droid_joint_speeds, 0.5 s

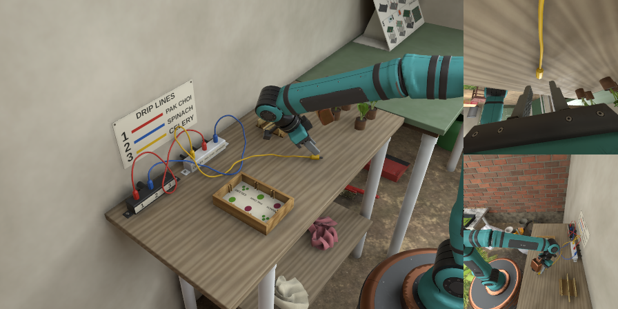R joints -24 4 111 -22 95 147, 550 127 54, -29 -54 -79, 88 -48 0, 34. Camera -143 924 863, 64 -45 -63, -60 -80 -4

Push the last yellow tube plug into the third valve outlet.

[-0.01, 0.07, 0.00, -0.06, 0.13, 0.08, 0.69]
